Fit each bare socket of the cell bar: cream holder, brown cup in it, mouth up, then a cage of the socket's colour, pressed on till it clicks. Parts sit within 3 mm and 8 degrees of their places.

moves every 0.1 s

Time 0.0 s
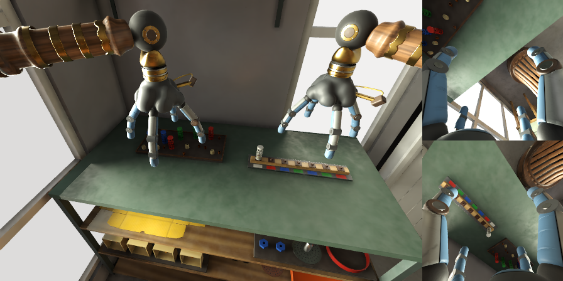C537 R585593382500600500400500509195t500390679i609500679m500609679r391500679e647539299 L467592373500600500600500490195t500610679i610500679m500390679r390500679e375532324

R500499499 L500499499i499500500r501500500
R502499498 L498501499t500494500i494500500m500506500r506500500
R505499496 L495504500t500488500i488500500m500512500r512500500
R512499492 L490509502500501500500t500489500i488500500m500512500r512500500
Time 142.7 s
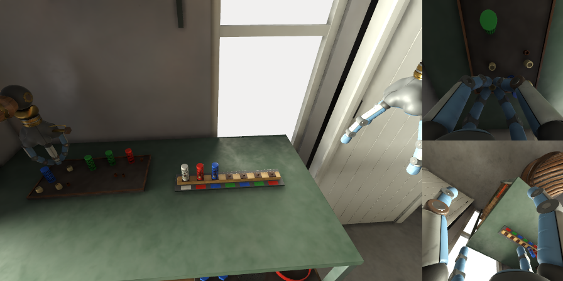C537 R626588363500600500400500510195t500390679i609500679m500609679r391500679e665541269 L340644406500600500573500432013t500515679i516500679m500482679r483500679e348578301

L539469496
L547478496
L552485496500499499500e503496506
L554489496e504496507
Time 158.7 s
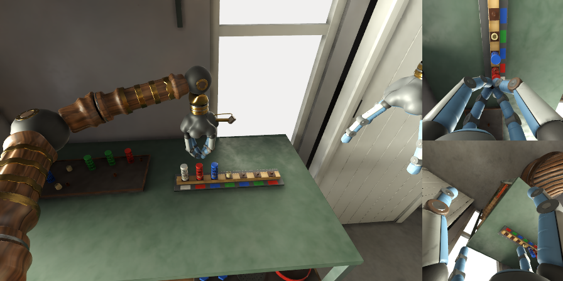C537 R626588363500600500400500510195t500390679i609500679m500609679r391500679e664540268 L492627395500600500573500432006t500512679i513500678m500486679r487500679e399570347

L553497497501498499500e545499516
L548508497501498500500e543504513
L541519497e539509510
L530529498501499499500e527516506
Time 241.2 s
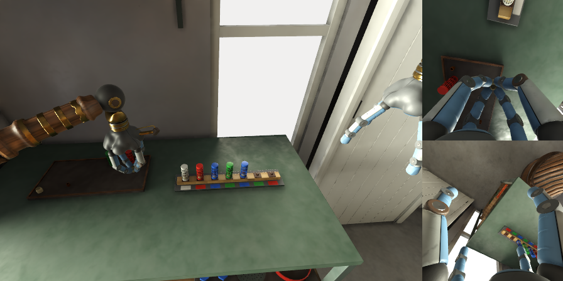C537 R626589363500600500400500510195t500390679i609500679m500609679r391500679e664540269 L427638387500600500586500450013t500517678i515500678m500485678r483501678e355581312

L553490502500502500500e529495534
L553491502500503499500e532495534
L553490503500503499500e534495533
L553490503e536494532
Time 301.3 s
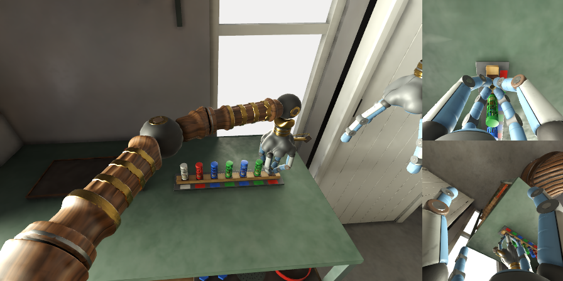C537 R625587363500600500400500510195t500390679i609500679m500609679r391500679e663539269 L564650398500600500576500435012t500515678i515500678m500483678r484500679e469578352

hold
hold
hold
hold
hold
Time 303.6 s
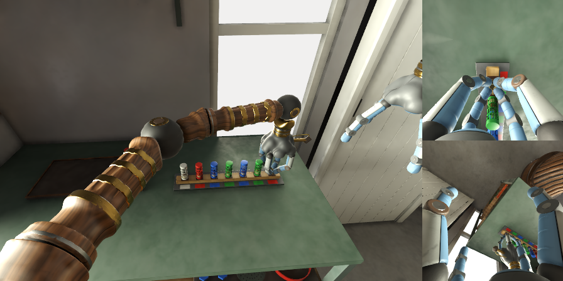C537 R625587363500600500400500510195t500390679i609500679m500609679r391500679e663539268 L564651398500600500576500435012t500515677i516500678m500484678r484500679e469579352

L498500497
L499500497
L500500496
L501500497
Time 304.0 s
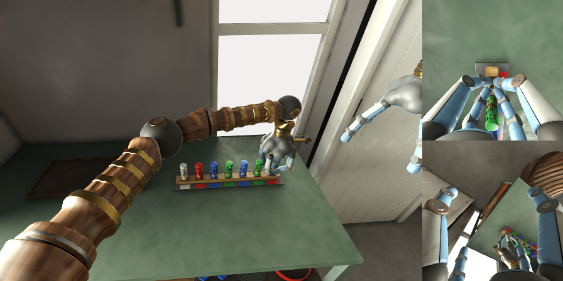C537 R625587363500600500400500510195t500390679i609500679m500609679r391500679e663539268 L564651397500600501576500435012t500515677i516499678m500484678r485500678e468579352

L501500498
L501500498
L501500499t500493496i486502492m500513493r515498491
L501500500
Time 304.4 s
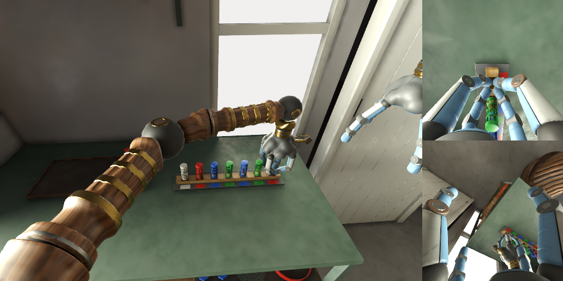C537 R625587363500600500400500510195t500390679i609500679m500609679r391500679e663539268 L564651397500600500576501435012t500515677i516499678m500483678r485500678e470579352

L500500501
L499500501
L498500501
L498501501
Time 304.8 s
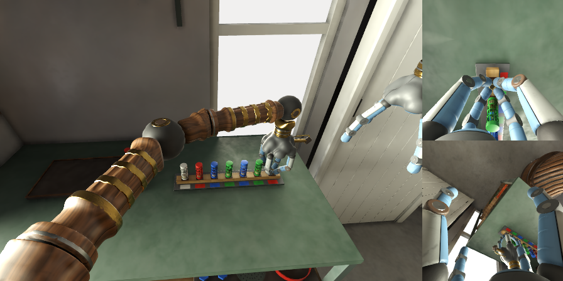C537 R625587363500600500400500510195t500390679i609500679m500609679r391500679e663539268 L564652398500600500576500435012t500515677i516500678m500484678r484500678e470579352

L498501499
L499500498
hold
hold
hold
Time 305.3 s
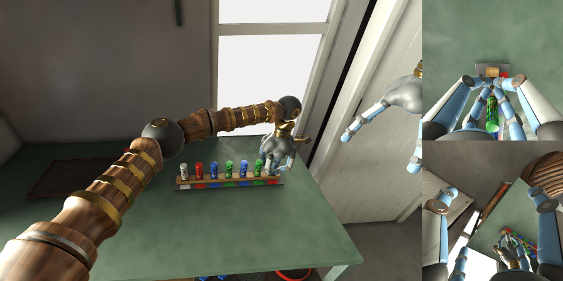C537 R625587363500600500400500510195t500390679i609500679m500609679r391500679e663539268 L564652397500600500576500435012t500515677i516500678m500484678r484500678e469580352

Lt500495497i490501495m501509496r511499494
Lt500498500i497500499m500503499r503500499
Lt500501500i501500500m500499500r499500500
Lt500501500i501500500r499500500
Lt500502499i502500499m500498499r498500499
Lt500503499i502500499m500498499r498500499
Lt500504500i504500500m500496500r496500500
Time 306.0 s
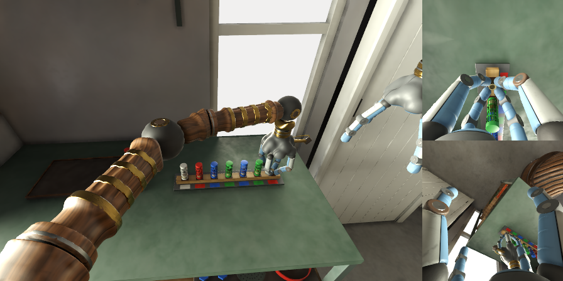C537 R625587363500600500400500510195t500390679i609500679m500609679r391500679e663539268 L564652397500600500576500435018t500519677i519500678m500481677r481500678e469580352

Lt500503500i505500500m500496500r496499500
Lm500498500r496500500
Lt500502501i502500501m500498501
Li501500501r498500501
Lt500502501
hold
Li501500500m500499500
hold
L499498499
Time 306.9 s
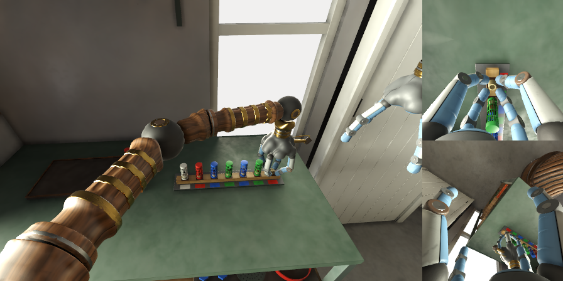C537 R625587363500600500400500510195t500390679i609500679m500609679r391500679e663539268 L564652397500600500576500435027t500523678i523500679m500477679r476500679e469580352

L499494499
L499488499
L498478499
L496469499
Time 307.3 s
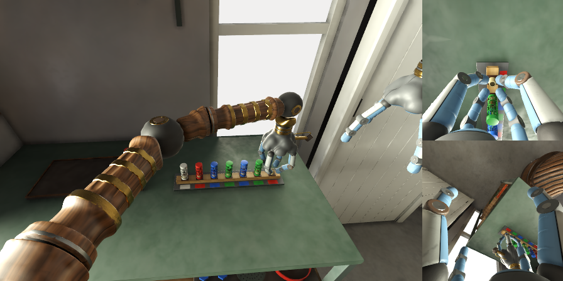C537 R625587363500600500400500510195t500390679i609500679m500609679r391500679e663539268 L564647397500600500576500435027t500523678i524500679m500476679r476500679e469577352

L491460500e499479501
Re499502505 L486454501e494475502
L476454503e485477503
Re498505504 L466462504e476484504
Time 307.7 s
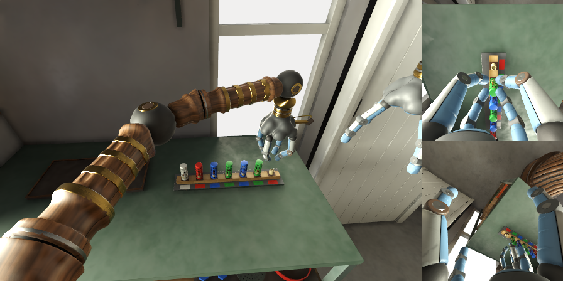C537 R625586363500600500400500510195t500390679i609500679m500609679r391500679e663538269 L558628398500600501576501435027t500523678i524500679m500476679r476500679e463566354

L456470507e466487505
L449482508
L445496508
L445501509e458504501
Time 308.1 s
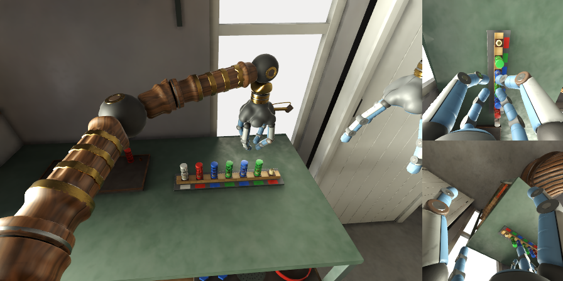C537 R625587363500600500400500510195t500390679i609500679m500609679r391500679e663539268 L538620402500600501576500435027t500523678i524500679m500476679r476500679e444565355

L445504509e458504499
L446505508e459506498
L446505508e460507496
L445508507e461507494
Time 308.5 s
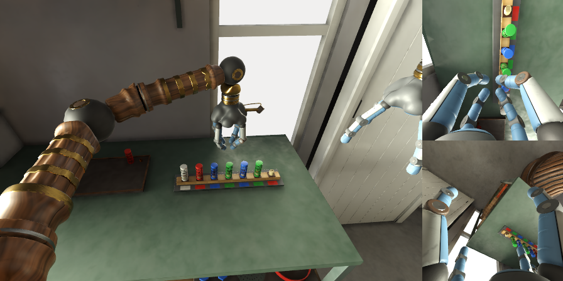C537 R625588363500600500400500510195t500390679i609500679m500609679r391500679e664539268 L514624406500600501576500435027t500523678i524500679m500476679r476500679e424568354

L445508508e462507492
L446505509
L446505508
L446506508e467504489
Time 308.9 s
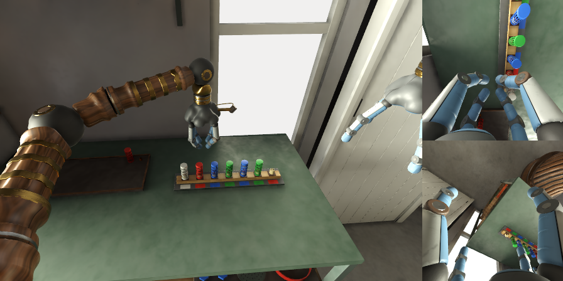C537 R625587363500600500400500510195t500390679i609500679m500609679r391500679e664539268 L491626410500600501576500435027t500523678i524500679m500476679r476500679e406570349

L446507508e468504487
L446506508e470504487
L446507508
L446505508
